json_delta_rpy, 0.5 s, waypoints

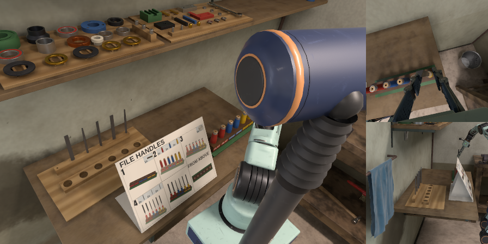R 456 -577 205, 43 5 -90, 11 -99 0, 36. Base. Camera -155 450 942, 57 -50 -65, -59 -80 9

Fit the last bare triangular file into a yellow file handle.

{"arm": {"position": {"x": 73.8, "y": 32.4, "z": 6.5}}, "base": {"forward": 0.1, "left": 0.2, "turn_left": 0.0}}
